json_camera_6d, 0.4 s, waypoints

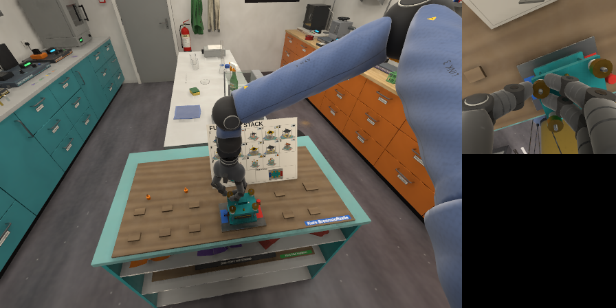R -6 153 760, 0 73 68, 96 19 -20, 11, tips 0 -18 176, 15 16 178, -15 15 177. Base. Head -4 42. Camera 754, 0 -74 -67
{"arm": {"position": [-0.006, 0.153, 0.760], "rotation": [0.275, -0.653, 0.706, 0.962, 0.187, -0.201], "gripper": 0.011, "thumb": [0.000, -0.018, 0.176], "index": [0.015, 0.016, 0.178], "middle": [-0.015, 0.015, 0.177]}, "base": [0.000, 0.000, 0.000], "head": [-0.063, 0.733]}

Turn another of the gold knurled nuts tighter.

{"arm": {"position": [-0.005, 0.151, 0.762], "rotation": [0.875, -0.327, 0.358, 0.485, 0.594, -0.642], "gripper": 0.000, "thumb": [0.000, 0.010, 0.163], "index": [0.015, -0.004, 0.169], "middle": [-0.015, -0.006, 0.169]}, "base": [0.000, 0.000, 0.000], "head": [-0.066, 0.733]}
